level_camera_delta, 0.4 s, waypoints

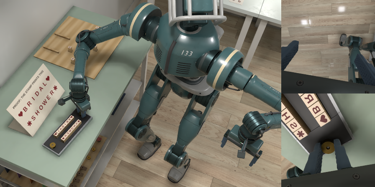R -215 1418 967, -1 100 0, -63 -1 78, 23. L 417 1155 625, 0 100 0, -78 0 63, 110. Base. Camera 1456, 4 79 61, 100 -5 0

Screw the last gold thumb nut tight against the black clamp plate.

R500499500499534501489 L500500500 B500500500
